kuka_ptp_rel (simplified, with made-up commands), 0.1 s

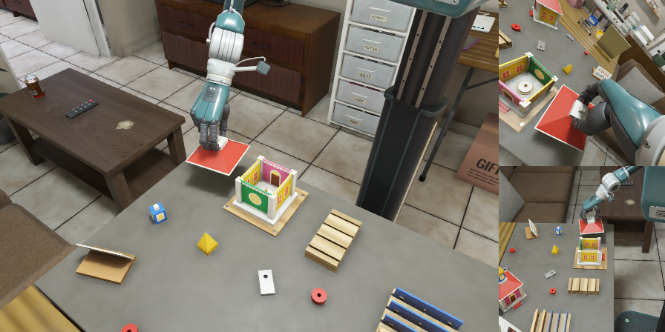R joints -3 71 -36 117 35 -33 28, 389 -251 884, -1 1 -100, 91 41 0, 31, tips 15 24 124, 23 71 126, 6 71 125, -9 41 58, -21 40 53. Torso joints 840. Base. Camera 782 314 1425, -48 -55 -68, -75 67 -1

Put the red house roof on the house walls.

PTP_REL {A1 -0.36, A2 -3.01, A3 0.59, A4 2.95, A5 -4.03, A6 -5.30, A7 3.27}
GRIP(16.9)
